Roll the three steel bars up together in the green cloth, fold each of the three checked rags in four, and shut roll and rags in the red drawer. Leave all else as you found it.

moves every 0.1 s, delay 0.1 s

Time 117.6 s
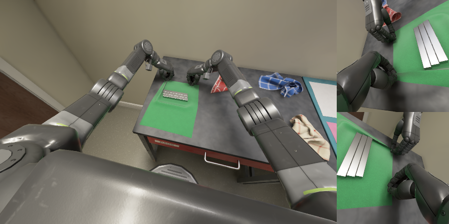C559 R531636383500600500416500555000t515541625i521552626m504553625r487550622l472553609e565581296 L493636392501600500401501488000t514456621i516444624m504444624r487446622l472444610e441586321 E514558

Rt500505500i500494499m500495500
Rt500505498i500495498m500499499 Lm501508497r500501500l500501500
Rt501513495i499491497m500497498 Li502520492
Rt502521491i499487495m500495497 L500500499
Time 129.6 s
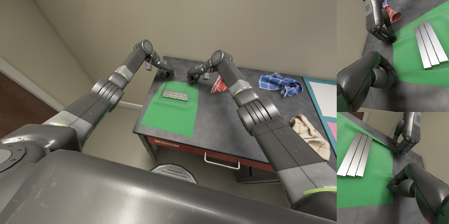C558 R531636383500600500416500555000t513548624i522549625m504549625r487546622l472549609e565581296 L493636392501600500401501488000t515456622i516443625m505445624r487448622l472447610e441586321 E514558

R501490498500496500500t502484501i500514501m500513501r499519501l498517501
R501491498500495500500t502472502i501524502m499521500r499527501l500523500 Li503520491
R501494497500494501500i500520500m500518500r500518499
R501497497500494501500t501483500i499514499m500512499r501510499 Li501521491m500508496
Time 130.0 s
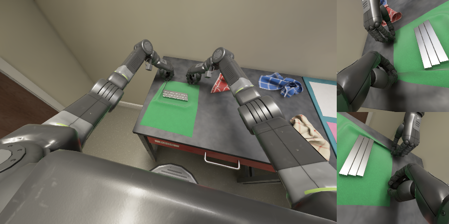C559 R531633383500600500414500551019t514531625i522565627m503565626r486568623l471568610e565580297 L493636392501600500401501488000t518455622i521443625m505445624r487448622l472447610e441586320 E514558

R501498497500494501500m501505500l501505499 Lt501472484r500501500
R501499497500494500500 Lm500504498l500501500
R501499497501494500500
R501499497501494501500e498490505
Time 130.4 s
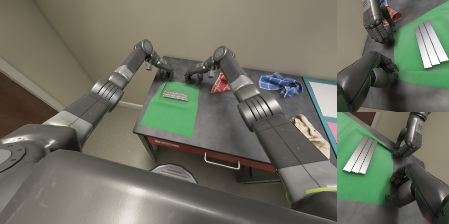C559 R532633382499600500410499544038t515521624i521573625m504573625r487573622l472575609e564578298 L493636392502600500401502488000t519453621i525443626m505452620r487449622l472447610e441586320 E514558

R501499497500494501500 Lr500501500
R502499498500494500500
R501499497500494500500 Lt502473485
R501499497500495500500
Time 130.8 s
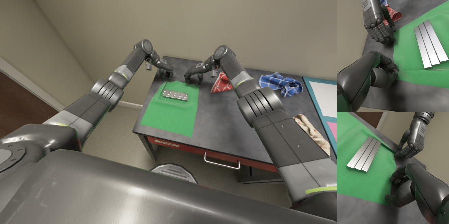C559 R532633382499600501407499536038t515520624i521573625m504573625r487573622l472575609e563574300 L493636392502600500401502488000t518453621i525443626m505452620r487450622l472448610e441586320 E514558

R500499497500496501500
Li494522490m500501500l500501500
R501499497500498500500 Li494523490
hold
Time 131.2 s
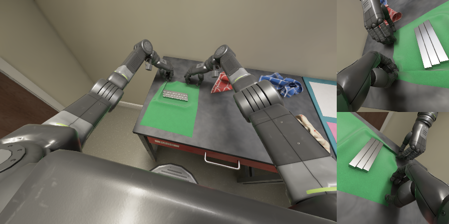C559 R532633382498600501405498532038t515520624i521573625m504573625r487573622l472575609e559569302 L493636392502600500401502488000t518453621i525442626m505452621r487450622l472448610e441586320 E514558

Lt502473484
Lm500501500
hold
R500500499
Lr500501500
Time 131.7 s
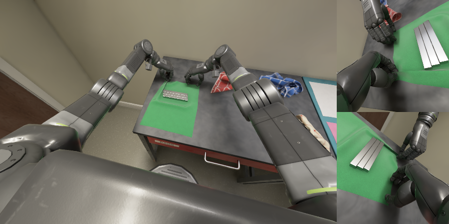C559 R532633381498600500405498531038t515520624i521573625m504573625r487573622l472575609e558568302 L493636392502600500401502488000t517452621i523442626m505453621r487450622l472448610e441586321 E514558

R500501498
R500503497
R501503497e503503498
Re503503498
